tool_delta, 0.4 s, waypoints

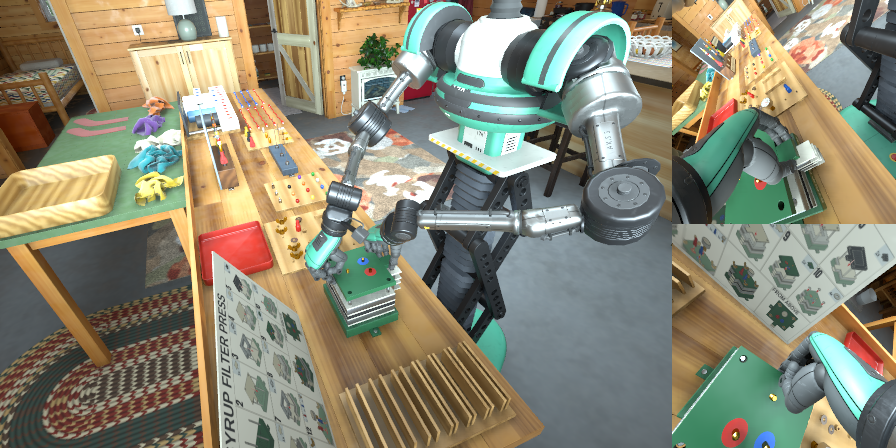R -40 612 625, 26 96 13, -88 29 -36, 0, tips 21 44 80, 17 48 125, 6 43 74, -10 40 66, -22 39 60. L 95 599 677, 4 100 2, 38 0 -93, 26, tips 14 -24 124, 23 -64 125, 6 -64 125, -10 -43 56, -22 -42 51. Base. Camera 719, -3 58 81, 100 5 0

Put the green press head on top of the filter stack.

R502499509500500500500t500500500i503486494m500500500r500500500l500500500 L495500508500498501485t501466487i498516494m499518492r500501500l501500500 B500500500
